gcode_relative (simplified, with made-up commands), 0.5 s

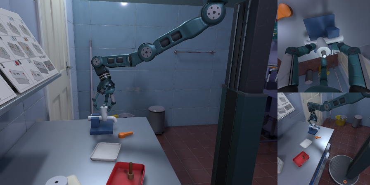R 601 -72 126, 15 -10 -98, 81 -55 18, 52, tips 0 -34 152, 29 17 152, -30 17 153. Base. Camera 438 945 458, -3 -97 -24, -100 2 1

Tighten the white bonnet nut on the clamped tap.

G91 G1 X-0.6 Y-0.1 Z0.3 A0.2 B-0.1 C11.4 S28.4
M100 (thumb) 0.0 12.4 -0.1
M100 (index) -10.3 -6.3 0.4
M100 (middle) 11.6 -6.5 0.2
